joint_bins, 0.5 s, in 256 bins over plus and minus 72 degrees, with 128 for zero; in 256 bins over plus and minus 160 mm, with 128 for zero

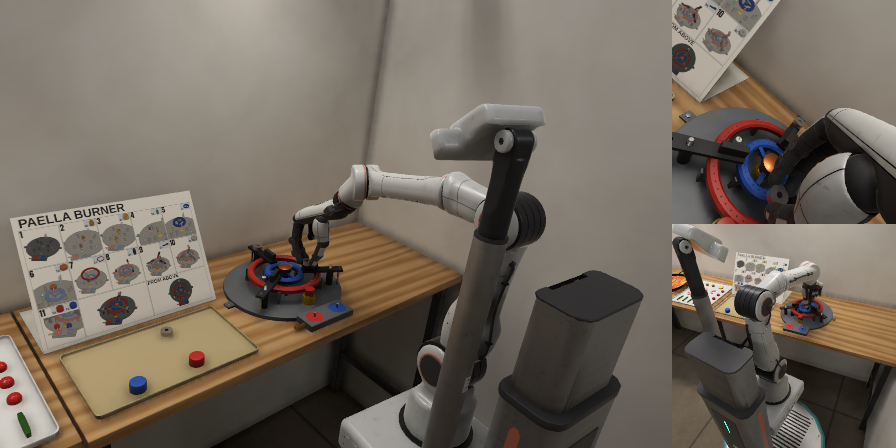R joints -1 -14 118 3 47 -36, 544 65 121, 0 1 -100, 96 27 0, 17, tips 21 47 176, 34 86 178, 9 85 178, -14 61 79, -31 60 73. Torso joints 301. Base. Camera -480 796 760, 72 -57 -39, -58 -81 12

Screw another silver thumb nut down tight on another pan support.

151 134 125 145 133 94 3 128 128 128 128 128 128 128 128 128 128 128 128 128 128 128 128 128 128 128
